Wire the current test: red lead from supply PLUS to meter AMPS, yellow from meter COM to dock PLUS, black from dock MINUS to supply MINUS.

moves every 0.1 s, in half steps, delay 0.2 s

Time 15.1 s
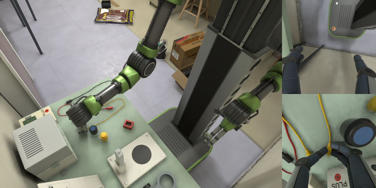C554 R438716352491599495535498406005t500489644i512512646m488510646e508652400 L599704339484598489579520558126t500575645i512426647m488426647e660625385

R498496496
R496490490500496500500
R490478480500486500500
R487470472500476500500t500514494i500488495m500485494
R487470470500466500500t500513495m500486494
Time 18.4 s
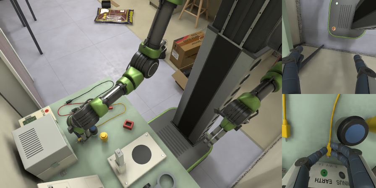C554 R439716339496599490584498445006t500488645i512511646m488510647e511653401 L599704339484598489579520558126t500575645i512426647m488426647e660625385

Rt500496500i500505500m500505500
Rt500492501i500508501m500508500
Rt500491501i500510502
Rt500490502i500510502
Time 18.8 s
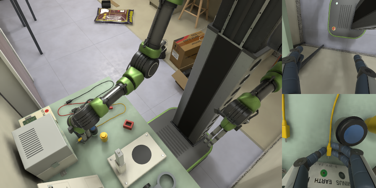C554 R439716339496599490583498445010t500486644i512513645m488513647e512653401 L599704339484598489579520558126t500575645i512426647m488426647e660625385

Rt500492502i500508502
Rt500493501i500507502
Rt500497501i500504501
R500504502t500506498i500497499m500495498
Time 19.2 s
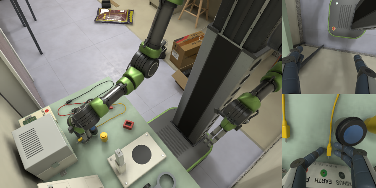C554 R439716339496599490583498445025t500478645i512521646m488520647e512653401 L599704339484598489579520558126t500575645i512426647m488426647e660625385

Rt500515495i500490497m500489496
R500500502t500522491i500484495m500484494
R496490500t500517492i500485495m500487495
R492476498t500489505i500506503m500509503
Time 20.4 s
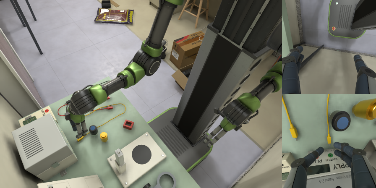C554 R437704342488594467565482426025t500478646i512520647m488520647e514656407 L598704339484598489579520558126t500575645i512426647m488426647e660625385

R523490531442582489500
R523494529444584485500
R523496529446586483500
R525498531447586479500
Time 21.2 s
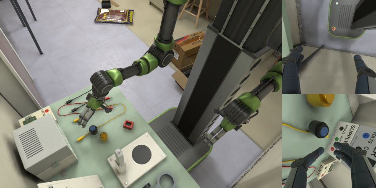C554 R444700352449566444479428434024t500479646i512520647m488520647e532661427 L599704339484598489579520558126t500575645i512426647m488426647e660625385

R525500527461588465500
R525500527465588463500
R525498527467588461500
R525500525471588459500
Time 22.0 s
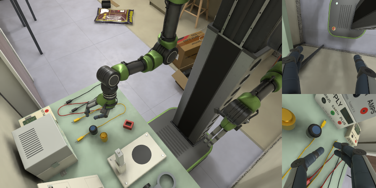C554 R452700361437575481422441523024t500479646i512520647m488520647e538661432 L599704339484598489579520558126t500575645i512426647m488426647e660625385

R519500526483586446500
R517502526485584444500
R519502528489582440500
R521504532491582438500
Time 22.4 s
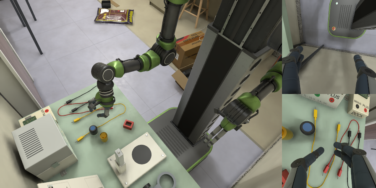C554 R456701366458591499432469567024t500479646i512520647m488520647e536661430 L599704339484598489579520558126t500575645i512426647m488426647e660625385

R529510541492580436500
R535520551497572440500
R541532557497550456500
R543542555499528474500
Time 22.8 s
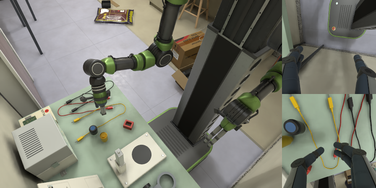C554 R460702372494600505465493593024t500479646i512520647m488520647e531661427 L598704339484598489579520558126t500575645i512426647m488426647e660625385

R535538543
R525530529
hold
R506508506
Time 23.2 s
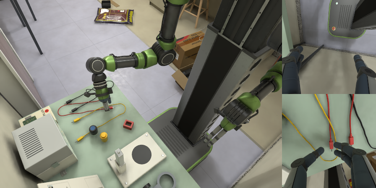C554 R467708381511599504481498598024t500479646i512520647m488520647e536661430 L599704339484598489579520558126t500575645i512426647m488426647e660625385

hold
hold
hold
R500500498500494500500t500501500m500499500
R498502496500490502500t500507498i500496499m500495498
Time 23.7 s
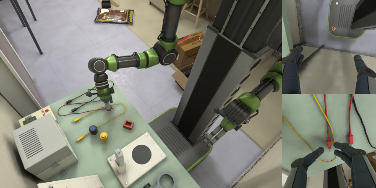C554 R468710382511599504481498598024t500479646i512520647m488520647e538661431 L598704339484598489579520558126t500575645i512426647m488426647e660625385

R496508496500488502500t500502500i500497500m500498500
R496516498500488502500t500507497i500494498m500494498
R498526498t500499501i500500501m500500501
R500530500t500498501i500501501
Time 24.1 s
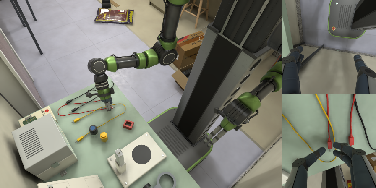C554 R468711382510599505477498597018t500483645i512518646m488517646e537661430 L599704339484598489579520558126t500575645i512426647m488426647e660625385

R500528500m500502501
R500520500
hold
hold
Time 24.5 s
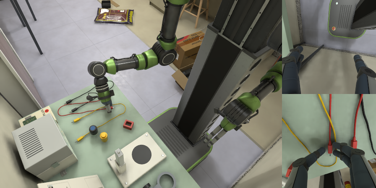C554 R468715381509599505473498596018t500482645i512517647m488517647e537661430 L599704339484598489579520558126t500575645i512426647m488426647e660625385

hold
Rt500504500i500496500m500495500
R500506500t500505500
Rt500505500i500499500m500494500
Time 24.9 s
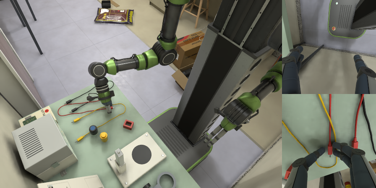C554 R468716381509599505473497596019t500482646i512518646m488517647e537661430 L599704339484598489579520558126t500575645i512426647m488426647e660625385

Rt500505500i500501500m500494500
Rt500505500m500494500
Rt500505498i500496499m500496498
Rt500514494i500488497m500488495
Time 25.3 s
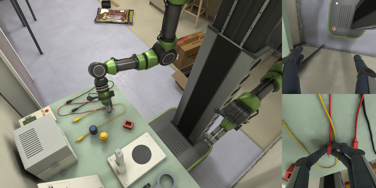C554 R468716381509600505473498596011t500487646i512517646m488512647e537661430 L599704339484598489579520558126t500575645i512426647m488426647e660625385

Rt500521489i500482494m500482491
Rt500522488i500481493m500480491
hold
Rt500520489
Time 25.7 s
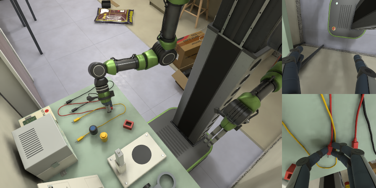C554 R468716382509599505473497596006t500490644i512515646m488511647e537661430 L599704339484598489579520558126t500575645i512426647m488426647e660625385

hold
hold
R498492506
R494478512
R487456526498498500500
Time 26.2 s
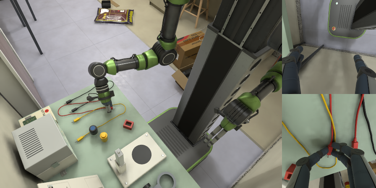C554 R468716382509600505473497596006t500491644i512515646m488511647e537661430 L599704339484598489579520558126t500575645i512426647m488426647e660625385

R479440539498492506500t500515493i500487495m500485493
R479436541501472524500t500514494i500488496m500486494
R485442536505448544500t500515493i500487495m500485493
R491454528507430558500t500517491i500485494m500483492
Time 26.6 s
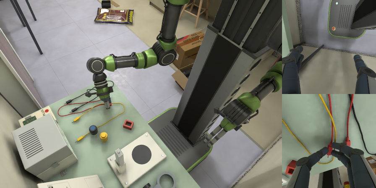C554 R466712384508600504473498596006t500491644i512515646m488511647e537661430 L598704339484598489579520558126t500575645i512426647m488426647e660625385

R494464520509420562500t500514493i500488496m500486494
R494474512511416560500
R494480508513412558500
R492484504515410554500
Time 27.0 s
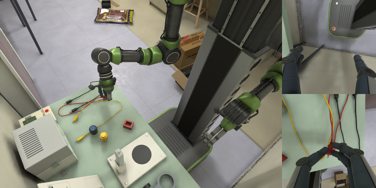C554 R463702391477597505443483580006t500490644i512515646m488511647e544661433 L599704339484598489579520558126t500575645i512426647m488426647e660625385

R490486500519408552500
R488486496523408547500
R488488492525408543500
R488490488527406539500
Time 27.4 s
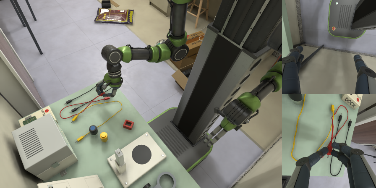C554 R460698391447584492421454541006t500490644i512515646m488511647e553660438 L599704339484598489579520558126t500575645i512426647m488426647e660625385

R486492486529406537500
R484492484533406535500
R482494482537406531500
R482494480539406527500
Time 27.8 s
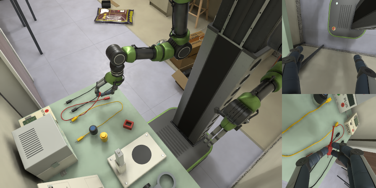C554 R458696389437573471427433489006t500490644i512515646m488511647e556659440 L599704339484598489579520558126t500575645i512426647m488426647e660625385

R479494478541406525500t500516492i500485494m500484493
R479492476543406523500t500518490i500484493m500483492
R479492476546406519500t500520489i500482493m500481491
R479492476548408517500
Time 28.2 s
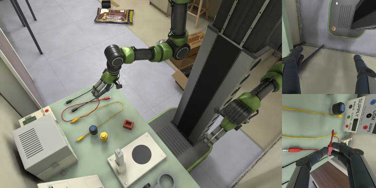C554 R455695386444570455454429446006t500490644i512515646m488511647e553659439 L599704339484598489579520558126t500575645i512426647m488426647e660625385

R479492476552408513500
R481492474554410511500
R479492472556412507500
R479492468558414505500
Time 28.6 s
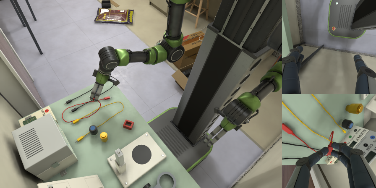C554 R452694382465579450507449414005t500491644i512515646m488511647e545661435 L599704339484598489579520558126t500575645i512426647m488426647e660625385

R477490467560416501500
R473490461558422499500
R471488457554432497500
R473490461538452497500t500515493i500486495m500485494
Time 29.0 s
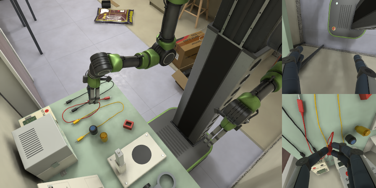C554 R448693377485593467553479418005t500491644i512515646m488511647e534661428 L599704339484598489579520558126t500575645i512426647m488426647e660625385

R479492466522472497500t500513494i500487495m500486494
R488494480510488498500
hold
hold
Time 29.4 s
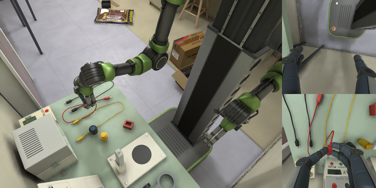C554 R444692371494599488577497436006t500490644i512515646m488511647e524660420 L598704339484598489579520558126t500575645i512426647m488426647e660625385

hold
R498504494
R492508486
R481516470
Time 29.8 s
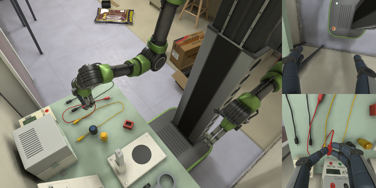C554 R443691370495599490578498437006t500490644i512515646m488511647e522660418 L598704339484598489579520558126t500575645i512426647m488426647e660625385

R469522455
R456530437
R448536425500502502500
R448540425t500515493i500486494m500485494
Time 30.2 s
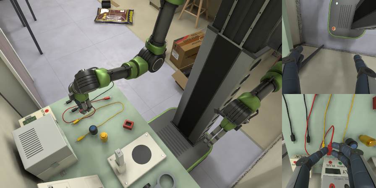C554 R440694365495599490578497437006t500490644i512515646m488511647e519659415 L599704339484598489579520558126t500575645i512426647m488426647e660625385

R454544433t500517491i500484493m500484492
R465548447t500519490i500483493m500482492
R475552461t500520489i500482492m500481491
R483544474
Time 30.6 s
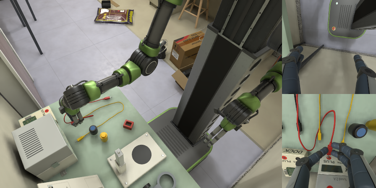C554 R431702352494599490577498437006t500490644i512515646m488511647e511655406 L598704339484598489579520558126t500575645i512426647m488426647e660625385

R490534486
R494518494t500517491i500484493m500483492
R500508498500500500500t500513494i500487495m500486494
hold
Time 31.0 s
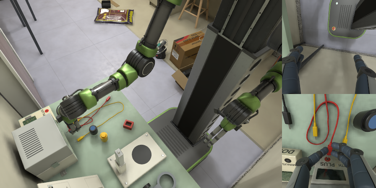C554 R428709347494599490577498437005t500490644i512515646m488511647e507652402 L598704339484598489579520558126t500575645i512426647m488426647e660625385

Rt500514494
hold
R500498502
hold
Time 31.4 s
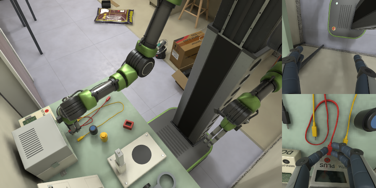C554 R428710347494599490577498437006t500490644i512515646m488511647e506652401 L598704339484598489579520558126t500575645i512426647m488426647e660625385

hold
R500498502
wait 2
R498498500
R496498498
R492498494
R492498492
